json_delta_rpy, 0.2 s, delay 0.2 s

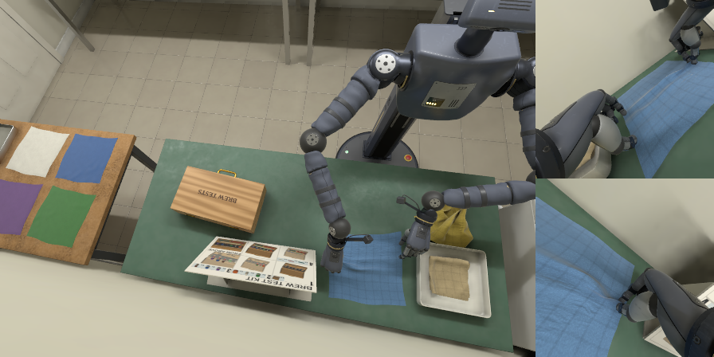R 692 -288 815, -1 0 -100, 100 -2 -1, 0, tips 15 38 125, 17 51 126, 7 45 63, -10 43 56, -22 42 51. L 604 -43 840, 36 -15 -92, -92 13 -38, 27, tips 15 -17 124, 15 -75 125, 7 -43 74, -10 -40 66, -21 -39 60. Base. Camera 782 -423 1960, -33 -15 -93, -16 98 -10

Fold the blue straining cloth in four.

{"left": {"position": {"x": 9.8, "y": -1.1, "z": -1.5}, "rotation": {"roll": 0.7, "pitch": 4.2, "yaw": 1.0}, "grip": 0.27}}
